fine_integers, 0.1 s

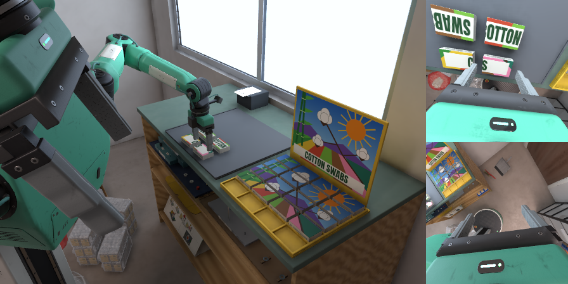R 409 -297 520, 34 19 -92, 30 -95 -8, 110. L 313 500 61, 1 0 -100, 65 -76 0, 90. Base. Camera 537 -505 673, -15 84 -51, 99 15 -5
40858,-29722,52019,-29156,-4307,-5666,11000,31319,50034,6101,-29431,-10974,-147,9035,0,0,0

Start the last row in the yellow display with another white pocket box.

40850,-29732,52019,-29143,-4304,-5670,11000,31296,49973,5419,-29430,-10976,-151,9034,2,1,-4
